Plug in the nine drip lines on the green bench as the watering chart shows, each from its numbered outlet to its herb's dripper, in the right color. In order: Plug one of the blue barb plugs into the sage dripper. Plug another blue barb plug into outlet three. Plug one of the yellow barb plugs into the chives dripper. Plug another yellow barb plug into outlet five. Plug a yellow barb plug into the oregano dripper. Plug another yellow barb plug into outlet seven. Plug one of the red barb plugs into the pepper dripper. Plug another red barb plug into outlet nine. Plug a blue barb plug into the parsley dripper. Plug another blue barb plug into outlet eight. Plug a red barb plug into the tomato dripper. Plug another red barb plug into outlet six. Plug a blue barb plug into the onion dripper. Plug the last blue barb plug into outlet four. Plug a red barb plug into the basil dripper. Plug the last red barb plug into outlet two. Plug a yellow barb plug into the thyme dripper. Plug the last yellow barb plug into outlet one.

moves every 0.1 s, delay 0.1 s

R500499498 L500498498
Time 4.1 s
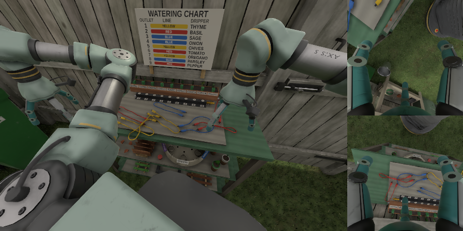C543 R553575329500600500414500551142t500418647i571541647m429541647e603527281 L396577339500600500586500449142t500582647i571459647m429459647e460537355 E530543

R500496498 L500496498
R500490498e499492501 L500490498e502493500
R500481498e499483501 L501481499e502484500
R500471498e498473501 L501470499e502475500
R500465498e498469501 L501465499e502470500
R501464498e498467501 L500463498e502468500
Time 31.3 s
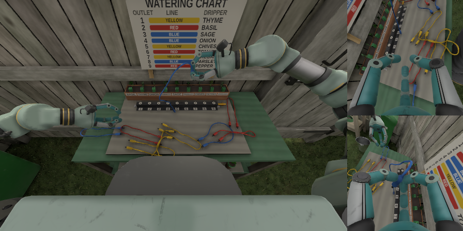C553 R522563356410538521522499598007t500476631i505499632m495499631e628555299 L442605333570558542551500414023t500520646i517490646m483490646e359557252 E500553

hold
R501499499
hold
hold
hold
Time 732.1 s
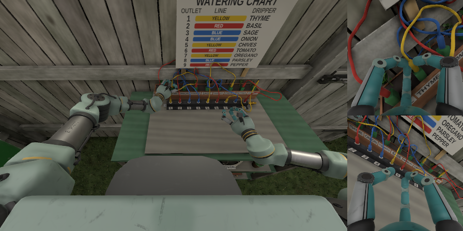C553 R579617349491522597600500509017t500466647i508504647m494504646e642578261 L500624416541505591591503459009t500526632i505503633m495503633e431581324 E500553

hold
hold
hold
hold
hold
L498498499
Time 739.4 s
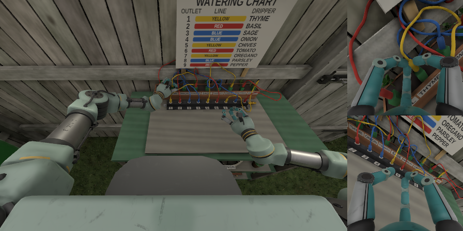C553 R579617349491522597600500509017t500466647i508504647m494504646e642578262 L501622417541509591591506458009t500526632i505503633m496503633e431578326 E500553

L498507499
L499510499500500500500
L498512498
L498513498
L498514498
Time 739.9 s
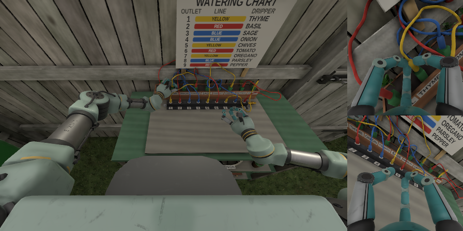C553 R579617350491522597600500509017t500466647i508504647m494504646e642578262 L501623418541508591591506459009t500526632i505503633m496503633e431579326 E500553

L499514499
hold
L498510499
L497510498
hold
hold
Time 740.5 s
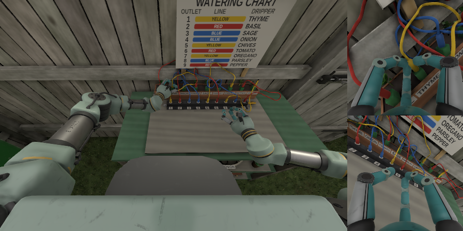C552 R579617350491522597600500509017t500466647i508504647m494504646e642578263 L501624418541508591591505459009t500526632i505503633m496503633e432581326 E500553

L498510498
hold
L498508498
L498506498
L498504498
L498502498
L498501498
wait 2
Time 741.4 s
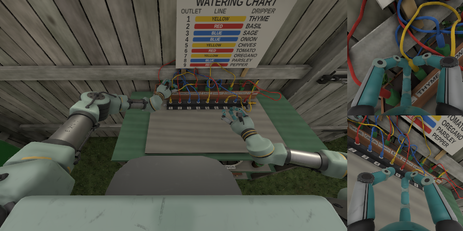C553 R579617350491522597600500509017t500466647i508504647m494504646e642578262 L501624417541509591591505459009t500526632i505503633m496503633e432580326 E500553

hold
L498498498
L498496498
L498495499
hold
hold
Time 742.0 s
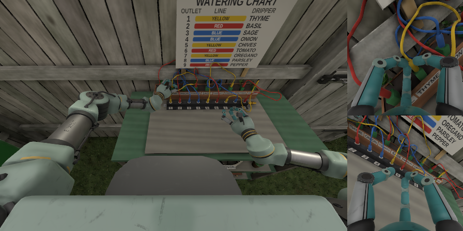C553 R579617349491522597600500509017t500466647i508504647m494504646e642578261 L501624417541509591591506458009t500526632i505503633m496503633e431579325 E500553

hold
Lt500496507i494498503m507498503
hold
Lt500495506i494498503m506498503
L498498500t500496503i496498503m504499503
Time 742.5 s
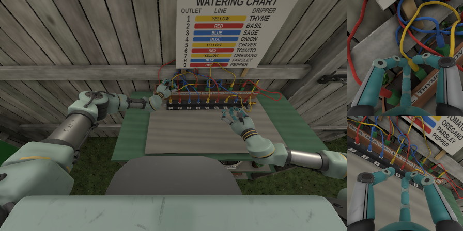C553 R579617349491522597600500509017t500466647i508504647m494504646e642578261 L501623416541509591591506458009t500526638i506501639m495500638e431579325 E500553

Li497498503m502499503
Li499498504m501499504
Li500497504m501498503
Li500498502
hold
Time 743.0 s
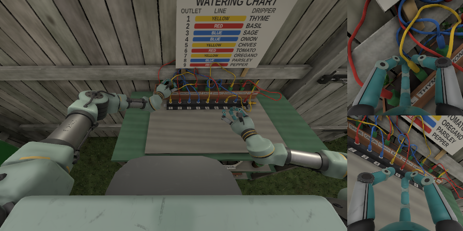C553 R579617349491522597600500509017t500466647i508504647m494504646e642578261 L501623417541509591591506459010t500524642i508497646m494497645e431579325 E500553

hold
hold
Lt500502503
Lt500512507
Lt500514507
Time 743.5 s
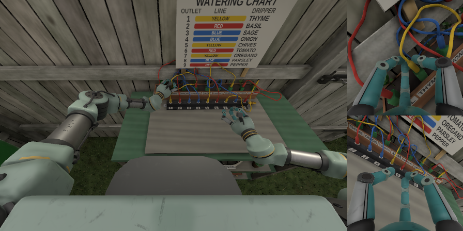C553 R579617349491522597600500509017t500466647i508504647m494504646e642578262 L500623417541509591591506459011t500525642i508496647m494496646e431579325 E500553

Lt500513505
Lt500503500
Lt500497498
hold
hold
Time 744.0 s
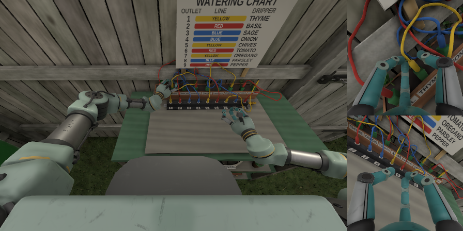C553 R579617349491522597600500509017t500466647i508504647m494504646e642578261 L500623417541509591591506459020t500537648i508496647m494496646e431579325 E500553

Lt500499499
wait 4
L500500499
L500501498
hold
hold
hold
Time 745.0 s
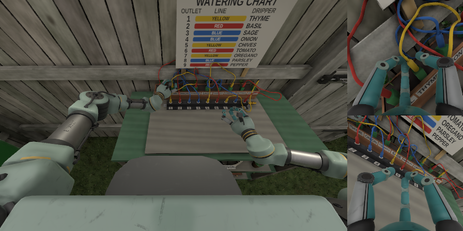C553 R579617349491522597600500509017t500466647i508504647m494504646e642578261 L501624417541509591591506459018t500534646i508496647m494496646e431579325 E500553

L495498489
L490496479e483494497
L484492467
L480487458
L477484449
L475483443
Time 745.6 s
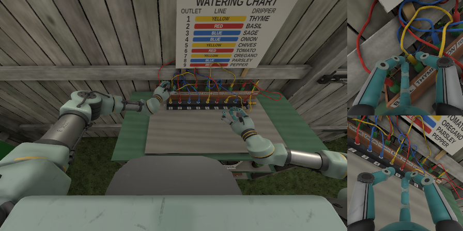C553 R579617349491522597600500509017t500466647i508504647m494504646e642578261 L497622409541509591591506459018t500534646i508496647m494496646e423577324 E500553

L473482440
L473481439
L472481438
L472482438
L471483438498498499500e461497474
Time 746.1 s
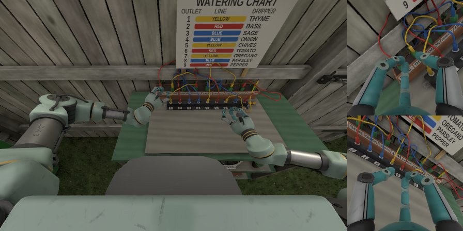C553 R580618349491522597600500509017t500466647i508504647m494504646e642578261 L488616387541509591591506459018t500534646i508496647m494496646e405575317 E500553

L470485439496495499500e464498474
L470485439494493499500
L469486440493493499500
L469486440492493499500
L470487443492493499500
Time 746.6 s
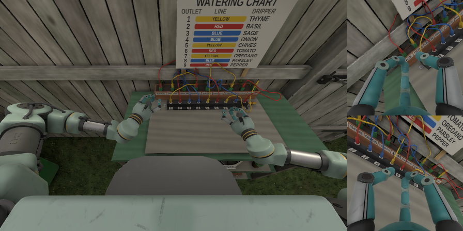C553 R580618349491522597600500509017t500466647i508504647m494504646e642578262 L476611365536514592593503463018t500534646i508496647m494496646e391575307 E500553

L478490458
L487493475
L494496489499498500500
hold
hold
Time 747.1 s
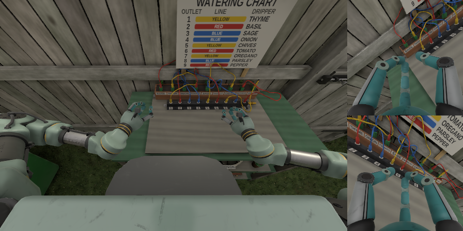C553 R580617350491522597600500509017t500466647i508504647m494504646e643578262 L468608350530520593595500469018t500534646i508496647m494496646e383576299 E500553

L500499499
hold
hold
hold
hold
